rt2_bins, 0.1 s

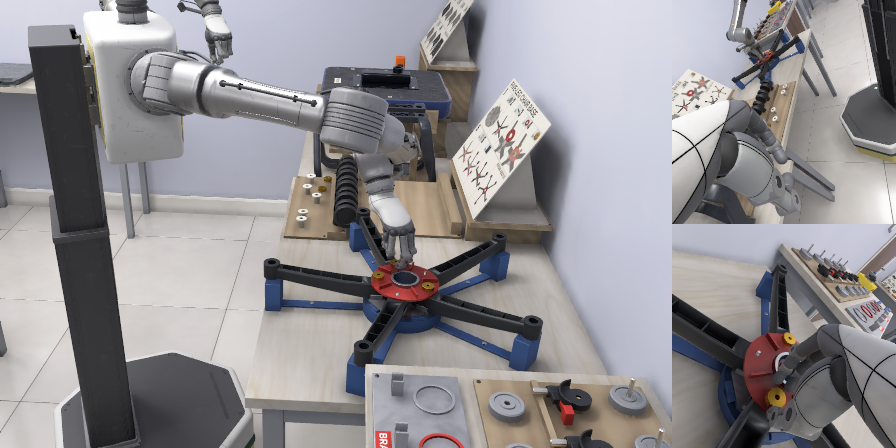R 523 -398 881, -1 0 -100, 6 -100 0, 26, tips 15 30 134, 26 72 135, 7 72 135, -11 44 71. L 365 580 1092, 0 0 -100, -17 99 0, 4, tips 17 -36 122, 19 -66 124, 7 -47 80, -11 -43 71. Base. Camera -117 -1516 1620, 36 81 -46, 92 -38 4

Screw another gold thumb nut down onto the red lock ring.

0 128 128 128 128 128 171 191 128 128 128 128 128 128 128 128 128 128 128 128 128 128 128 128 128 128 246 128 128 128 128 128 128 128 128 128 128 128 128 128 128 128
